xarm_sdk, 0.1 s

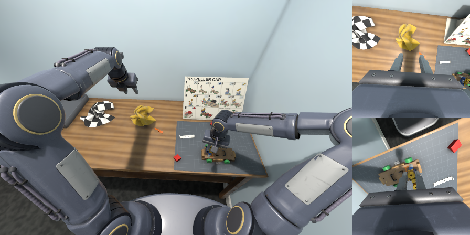R 383 -163 122, 0 0 -100, 26 96 0, 21. L 569 254 331, 41 0 -91, 0 -100 0, 43. Base. Camera 51 4 728, 67 3 -75, 5 -100 0
right.set_servo_cartesian([382.9, -162.6, 122.0, 180.0, -0.2, 164.8])
right.set_gripper_position(162)
left.set_servo_cartesian([568.5, 253.6, 331.0, 179.9, -24.0, 0.1])
left.set_gripper_position(336)
base.move(0.0, 0.0, 0.0)

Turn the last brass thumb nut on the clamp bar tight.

right.set_servo_cartesian([382.8, -162.7, 121.4, 180.0, -0.2, 135.8])
right.set_gripper_position(85)
left.set_servo_cartesian([568.6, 253.6, 331.1, 179.9, -24.0, 0.1])
